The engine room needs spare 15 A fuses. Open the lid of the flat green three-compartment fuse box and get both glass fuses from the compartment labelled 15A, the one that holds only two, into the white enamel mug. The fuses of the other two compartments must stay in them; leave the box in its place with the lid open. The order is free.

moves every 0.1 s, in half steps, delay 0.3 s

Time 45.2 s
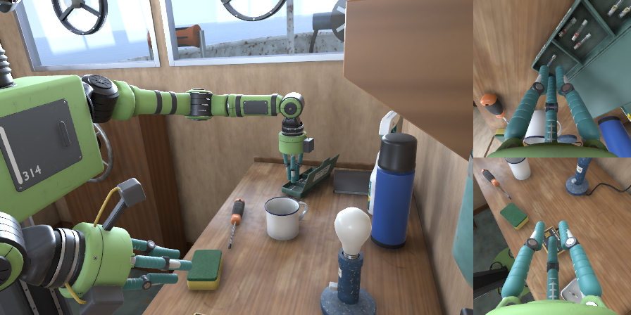C523 R473580345563557552577459451025e381579287 L537618484500600500593500536013e468558497

L500536500
L500526500
hold
hold
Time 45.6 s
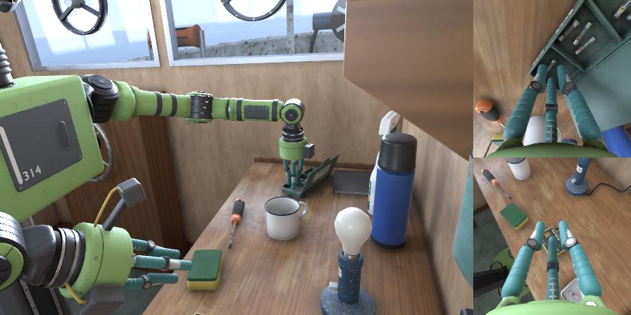C523 R473580345563557552577459451025e381579287 L537623484500600500593500536019e469560496

hold
hold
L500500500500500500492
hold
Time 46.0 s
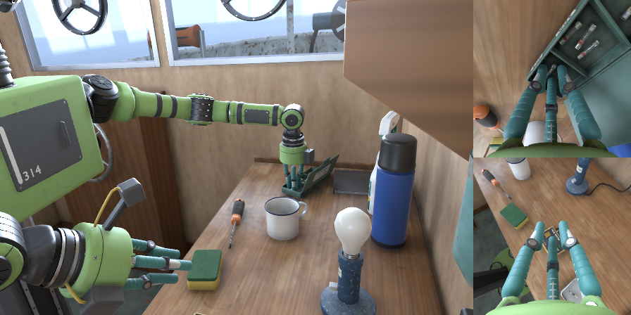C523 R473580345563557552577459451025e381579287 L537626484500600500593500536019e469562495

hold
L500500500500500500497
hold
hold
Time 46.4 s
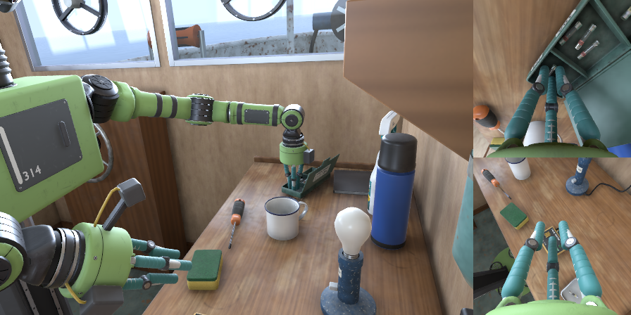C523 R473580345563557552577459451025e381579287 L537626484500600500593500536012e469562495

L500500500500500500496
L500500500500500500509
hold
hold
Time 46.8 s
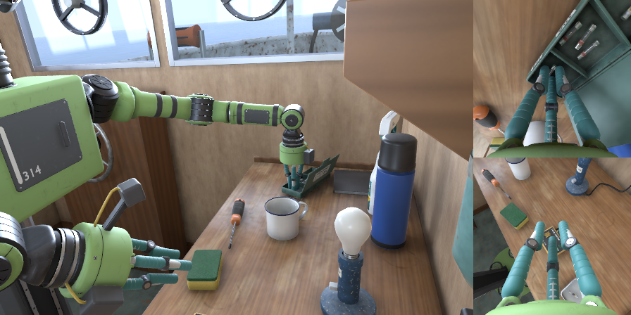C523 R473580345563557552577459451025e381579287 L537626484500600500593500536012e469562495

L500498500
L500488500
L498474500
L497452493499500496500
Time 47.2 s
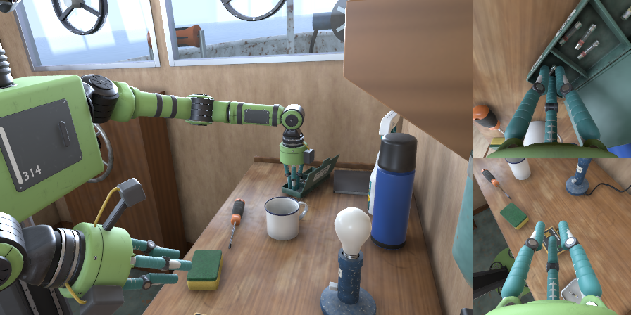C523 R473580345563557552577459451025e381579287 L537626484500600500593500536012e469562495

L495434483500500492500
L488420461502500482500
L479414434503500474500
L469414410504504468500
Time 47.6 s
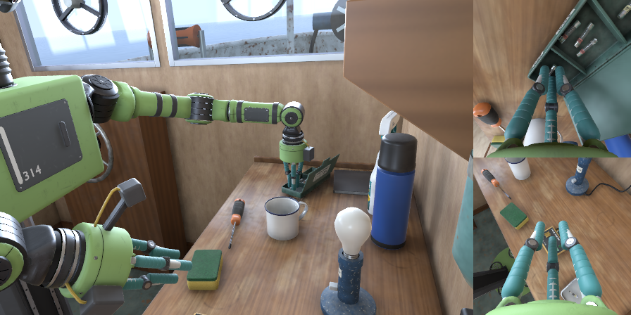C523 R473580345563557552577459451025e381579287 L537623484500600500593500536012e468561496

L463418389504512470500
L460434374502522478500e499486506
L459454361502532488500
L460472355503540496500
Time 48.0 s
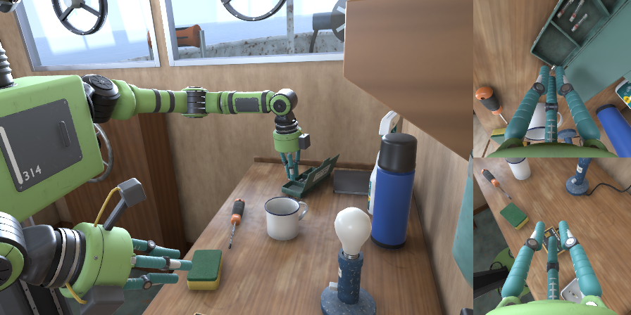C523 R473580345563557552577459451025e381579287 L535611476512599502592488536012e464557503

L459486351502546502500
L461492358503546507500
L465494369503544507500
L470496396501536506500
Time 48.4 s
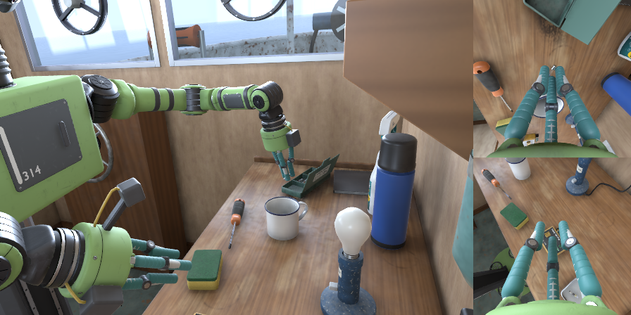C523 R473580345563557552577459451025e381579287 L529603457522598501595479523012e465556502

L479496424501526504500
L486498456500516502500
hold
hold
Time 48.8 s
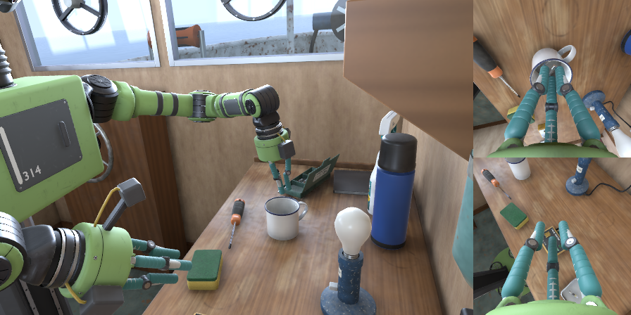C523 R473580345563557552577459451025e381579287 L523602437519598498598481501012e472559493

hold
hold
L500506500501500504500
L500516500502500511500
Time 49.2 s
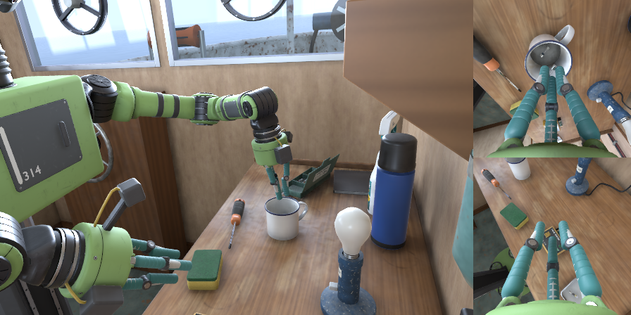C523 R473580345563557552577459451025e381579287 L521601431518598497598482494012e473560490

L500534502504500521500
L501552504505500527500
L501574504505500527500
L500590502504500521500
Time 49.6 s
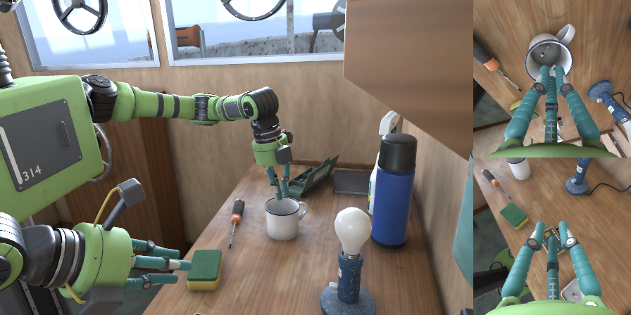C523 R473580345563557552577459451025e381579287 L521602431516599497599484494012e474560489

L500590500
L500582502
L500564502
L500548502500500500500
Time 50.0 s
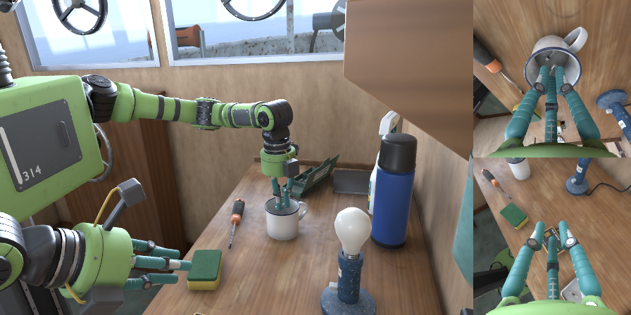C523 R473580345563557552577459451025e381579287 L521611431502600499600498494012e475563485

L500532500
hold
hold
hold
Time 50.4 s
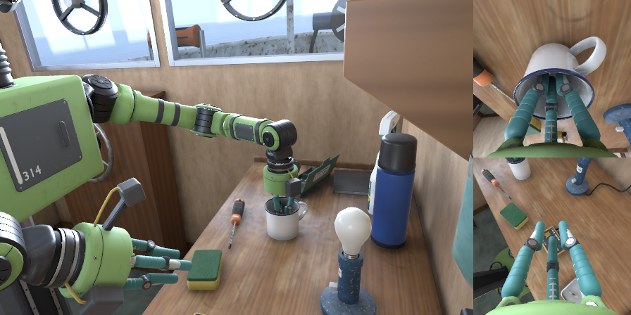C523 R473580345563557552577459451025e381579287 L521622432500600500600500494012e474567483

hold
hold
L500500500500500500510
L500500500500500500504
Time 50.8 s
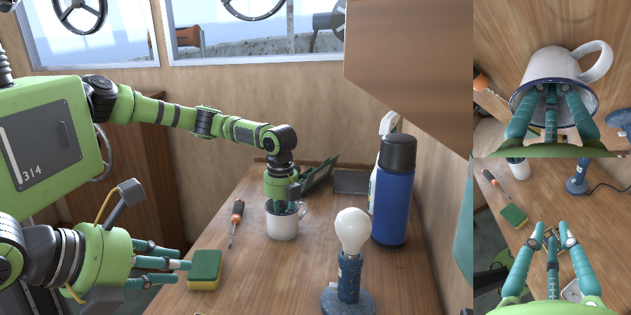C523 R473580345563557552577459451025e381579287 L521624432500600500600500494012e474568483

hold
hold
hold
hold
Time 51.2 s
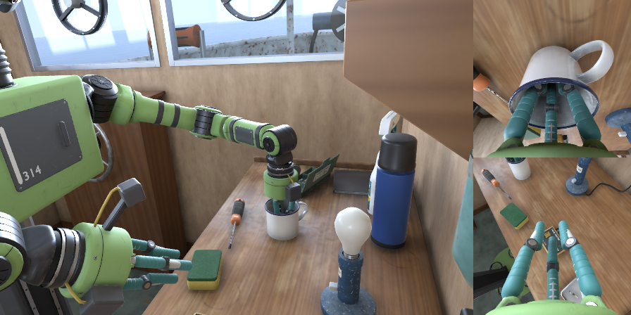C523 R473580345563557552577459451025e381579287 L521624432500600500600500494022e474568483

hold
L500498500
L500492500
L500480500
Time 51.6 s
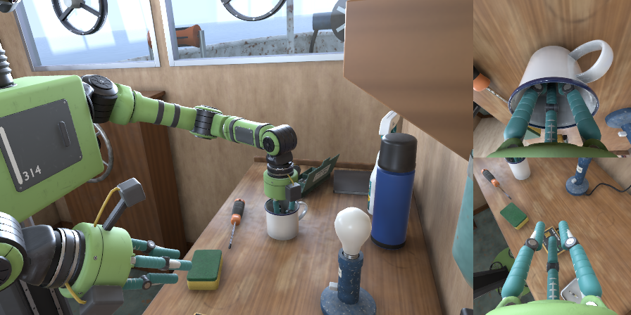C523 R473580345563557552577459451025e381579287 L521624432500600500600500494016e474568483

L500454500
L500422500
L500392500499500494500
L498372502499500485500e507448524
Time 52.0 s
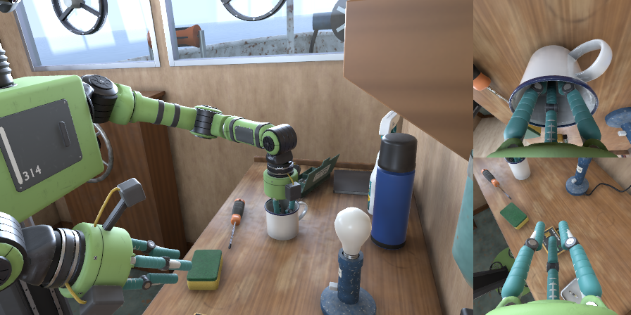C523 R473580345563557552577459451025e381579287 L521624432500600500600500494016e474568483

L489366502497500475500
L479366504493500464500
L470374506492500458500
L466382505491500453500
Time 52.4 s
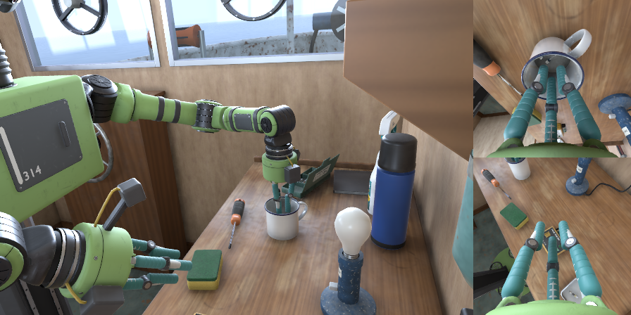C523 R473580345563557552577459451025e381579287 L522610432503600500600497494016e475563485

L468402506494500460500
L475426503494500468500
L483452503496500479500
hold
